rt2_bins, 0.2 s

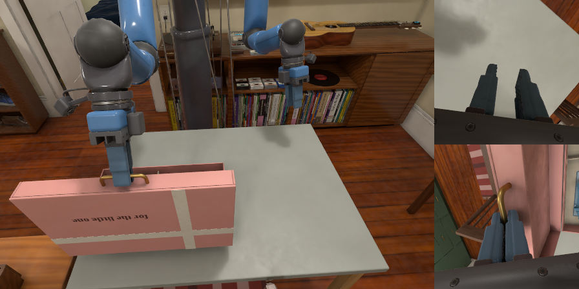R 679 -387 322, 45 -15 -88, -83 29 -47, 7. L 452 171 192, 34 0 -94, 94 1 34, 26. Base. Camera 1011 -337 662, -68 27 -68, 39 92 -2

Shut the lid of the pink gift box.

0 125 129 128 129 126 129 238 128 128 128 128 128 128 184 128 128 128
